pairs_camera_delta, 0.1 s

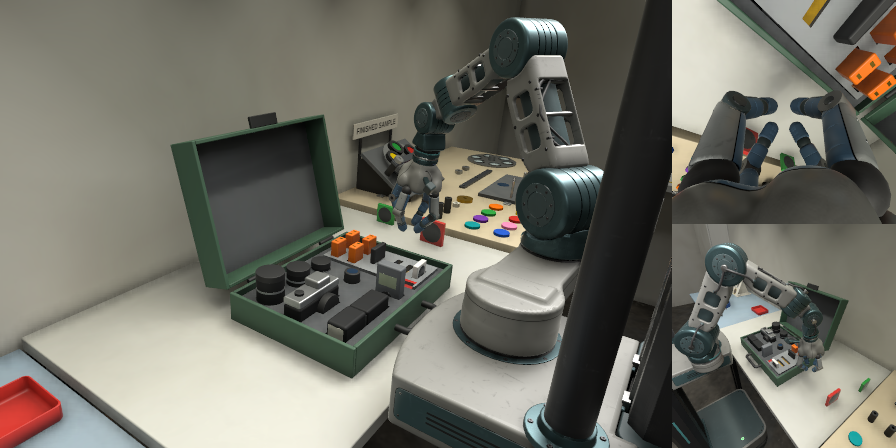R 180 -5 1237, -14 87 47, -71 -42 56, 31, tips 0 -25 158, 25 0 157, 0 25 157, -25 0 158. Base. Camera 563, 4 -92 -38

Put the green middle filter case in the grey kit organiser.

position x=-2 y=-16 z=+38 rotation rx=+2.8 ry=-8.0 rz=-2.7 grip=+1 thumb thumb_x=+0 thumb_y=+1 thumb_z=+0 index index_x=+0 index_y=+0 index_z=+0 middle middle_x=+0 middle_y=+0 middle_z=+0 ring ring_x=+1 ring_y=+0 ring_z=+0 | base forward=+0 left=+0 turn_left=+0.0
